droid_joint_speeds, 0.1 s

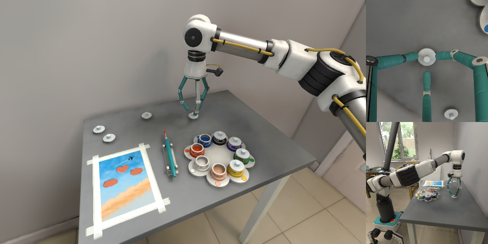R joints 133 25 -90 80 104 -100 -49, 773 -99 38, 0 0 -100, -27 96 0, 38, tips 0 -25 199, 22 12 199, -23 13 200. Torso joints 73. Base. Camera 244 174 441, 72 -31 -62, -39 -92 1

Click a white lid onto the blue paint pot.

[-0.09, 0.06, -0.03, 0.11, -0.06, 0.09, 0.03, 0.80, 0.000, 0.015, 0.001, -0.014, -0.006, 0.001, 0.031, -0.010, 0.001, 0.000, 0.000, 0.000, 0.00]
